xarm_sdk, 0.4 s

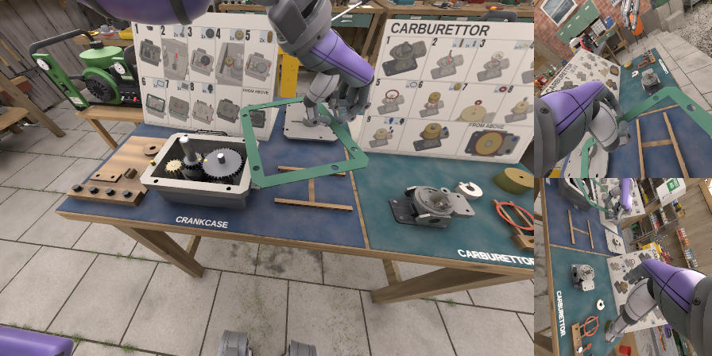R 348 -386 242, 27 -32 -91, 76 65 0, 96, tips 15 -12 123, 21 106 124, 4 106 125, -13 107 122. L 466 -67 169, 1 -6 -100, -31 95 -6, 3, tips 18 -33 106, 18 -59 107, 6 -43 69, -10 -37 62. Base. Camera 186 10 352, 63 8 -77, 13 -99 0
right.set_servo_cartesian([348.1, -385.6, 242.0, 179.9, 25.0, 130.2])
right.set_gripper_position(850)
right.move_thumb(15.0, -12.1, 123.1)
right.move_index(21.1, 105.7, 124.2)
right.move_middle(4.0, 106.3, 125.3)
right.move_ring(-12.5, 106.7, 121.6)
left.set_servo_cartesian([466.5, -67.2, 168.8, -176.8, -0.4, -161.8])
left.set_gripper_position(31)
left.move_thumb(17.9, -32.6, 105.6)
left.move_index(18.3, -58.6, 107.2)
left.move_middle(6.4, -43.5, 68.6)
left.move_ring(-10.1, -37.4, 61.9)
base.move(0.0, 0.0, 0.0)

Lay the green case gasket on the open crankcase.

right.set_servo_cartesian([348.0, -385.6, 242.1, 179.9, 25.0, 130.2])
right.move_thumb(14.9, -12.0, 123.1)
left.set_servo_cartesian([483.3, 18.2, 170.0, -177.7, -0.8, -136.8])
left.set_gripper_position(12)
left.move_thumb(18.0, -33.6, 104.6)
left.move_index(18.5, -56.2, 106.2)
left.move_middle(6.3, -43.5, 68.2)
base.move(-0.2, 0.2, 0.0)
